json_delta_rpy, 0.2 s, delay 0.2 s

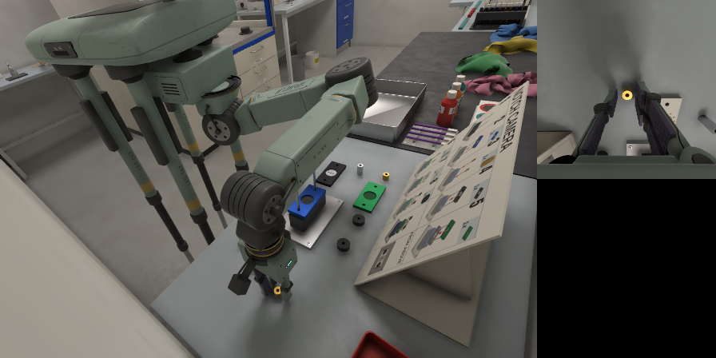R 539 -327 29, 0 0 -100, -99 15 0, 28. Base. Camera 722 -529 532, -46 62 -64, 86 48 -16

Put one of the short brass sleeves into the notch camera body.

{"arm": {"position": {"x": 0.3, "y": 0.3, "z": -0.5}}}
